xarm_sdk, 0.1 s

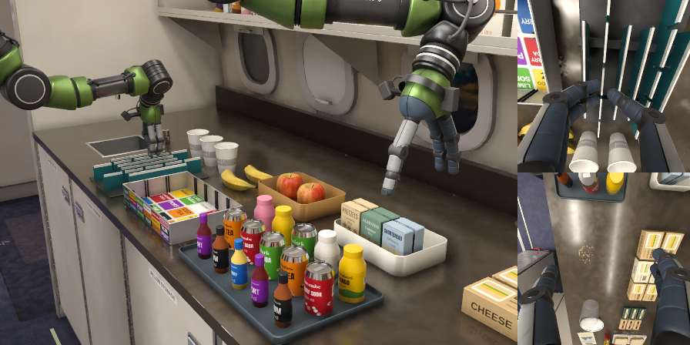R 501 -734 305, 0 0 -100, 100 0 0, 126, tips 0 -75 146, 12 74 147, -12 74 147. L 614 247 105, 0 0 -100, 17 99 0, 9, tips 0 14 145, 12 -12 147, -12 -12 147. Base. Camera -191 -1174 579, 62 72 -32, 76 -65 -1
right.set_servo_cartesian([500.9, -733.6, 304.5, -179.9, -0.2, 89.9])
right.set_gripper_position(850)
right.move_thumb(0.0, -74.8, 145.6)
right.move_index(11.5, 73.6, 146.7)
right.move_middle(-11.5, 73.6, 146.7)
left.set_servo_cartesian([614.4, 246.5, 104.8, 179.9, 0.0, 170.2])
left.set_gripper_position(59)
left.move_thumb(0.0, 13.5, 145.5)
left.move_index(11.5, -12.4, 146.7)
left.move_middle(-11.5, -12.4, 146.7)
base.move(0.0, 0.0, 0.0)

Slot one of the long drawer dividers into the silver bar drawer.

right.set_servo_cartesian([501.0, -733.3, 305.0, -179.9, -0.2, 89.9])
left.set_servo_cartesian([614.3, 246.4, 67.4, 179.8, 0.0, 170.8])
left.set_gripper_position(60)
left.move_thumb(0.0, 13.8, 145.5)
left.move_index(11.5, -12.7, 146.9)
left.move_middle(-11.5, -12.7, 146.9)
base.move(0.0, -0.1, 0.0)
